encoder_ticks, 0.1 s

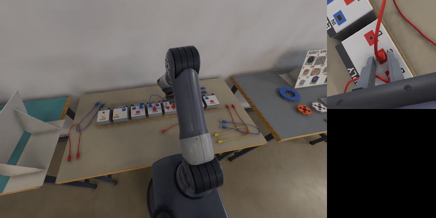R joints -4 55 80 -30 58 128, 531 -58 81, -12 -43 -89, -97 26 0, 23. Torso joints 574. Base. Head -10 54. Camera 14 141 770, 58 -10 -81, -18 -98 0
1998,2677,2957,1709,2709,3507,23,574,0,0,2048,1933,2663

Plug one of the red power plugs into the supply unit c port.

1990,2658,2955,1717,2731,3500,23,574,0,0,2048,1934,2663
